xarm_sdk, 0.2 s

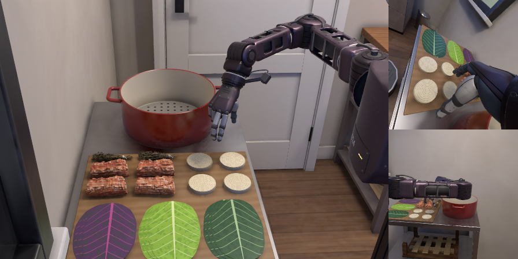R 402 -200 117, 0 0 -100, 46 89 0, 81, tips 13 -11 103, 20 89 104, 5 90 105, -8 34 55, -18 33 50. Base. Camera 449 800 763, 3 -84 -55, -100 -5 2
arm.set_servo_cartesian([402.2, -199.9, 116.9, 179.9, 0.1, 152.7])
arm.set_gripper_position(850)
arm.move_thumb(12.6, -10.6, 103.2)
arm.move_index(19.8, 88.9, 104.3)
arm.move_middle(5.2, 89.6, 105.3)
arm.move_ring(-8.3, 33.9, 55.4)
arm.move_little(-18.2, 32.8, 50.4)
base.move(0.0, 0.0, 0.0)

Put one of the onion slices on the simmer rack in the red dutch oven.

arm.set_servo_cartesian([384.2, -191.1, 73.2, 179.9, 0.1, 155.4])
arm.move_thumb(12.5, -10.3, 103.3)
arm.move_index(19.9, 89.0, 104.3)
arm.move_middle(4.8, 89.6, 105.3)
arm.move_ring(-8.4, 33.9, 55.7)
arm.move_little(-17.7, 32.7, 51.2)
base.move(-0.1, 0.0, 0.0)
